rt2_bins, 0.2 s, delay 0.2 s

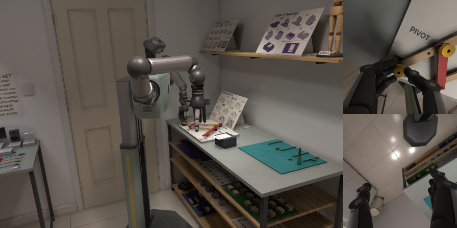R 379 -345 374, 0 -1 -100, 0 100 -1, 126, tips 0 -75 145, 23 74 147, 0 74 147, -23 74 147. L 122 702 70, 1 -1 -100, 81 -59 1, 19, tips 0 17 145, 23 -13 145, 0 -19 147, -23 -13 145. Base. Camera 541 -1654 800, -21 94 -27, 98 21 -5

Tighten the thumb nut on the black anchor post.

0 128 128 128 128 128 128 0 128 128 128 128 128 128 128 128 128 128 128 128 128 128 128 128 128 118 247 128 128 128 128 128 128 128 128 128 128 128 128 128 128 128
